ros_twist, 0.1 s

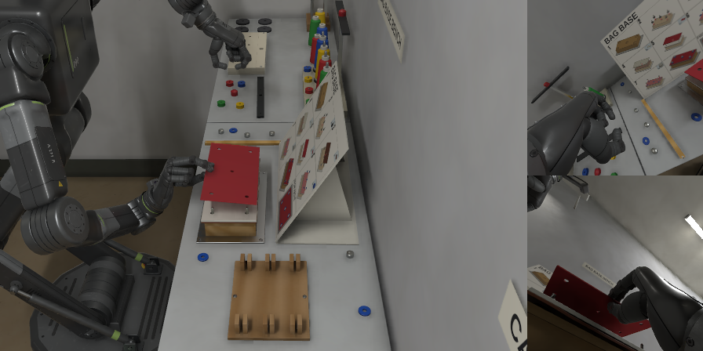R 377 -171 105, 99 0 12, -12 0 99, 0, tips 15 39 124, 23 51 125, 6 52 125, -10 43 56, -22 42 51. L 409 160 194, 1 0 -100, -100 0 -1, 9, tips 18 -30 106, 18 -64 108, 7 -43 74, -10 -41 66, -21 -39 60. Base. Camera 553 -1246 862, -4 81 -58, 100 3 -2

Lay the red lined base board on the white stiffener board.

right_twist: {linear: {x: 0.002, y: 0.000, z: -0.037}, angular: {x: 0.07, y: -0.01, z: 0.00}}
right_gripper: {position: 0.000}
right_thumb: {thumb_x: 0.000, thumb_y: 0.000, thumb_z: 0.000}
right_index: {index_x: 0.000, index_y: 0.000, index_z: 0.000}
right_middle: {middle_x: 0.000, middle_y: 0.000, middle_z: 0.000}
right_ring: {ring_x: 0.000, ring_y: 0.000, ring_z: 0.000}
right_little: {little_x: 0.000, little_y: 0.000, little_z: 0.000}
left_twist: {linear: {x: 0.000, y: 0.000, z: 0.000}, angular: {x: 0.00, y: 0.00, z: 0.00}}
left_gripper: {position: 0.009}
left_thumb: {thumb_x: 0.000, thumb_y: 0.000, thumb_z: 0.000}
left_index: {index_x: 0.000, index_y: 0.000, index_z: 0.000}
left_middle: {middle_x: 0.000, middle_y: 0.000, middle_z: 0.000}
left_ring: {ring_x: 0.000, ring_y: 0.000, ring_z: 0.000}
left_little: {little_x: 0.000, little_y: 0.000, little_z: 0.000}
cmd_vel: {linear: {x: 0.000, y: 0.000}, angular: {z: 0.00}}
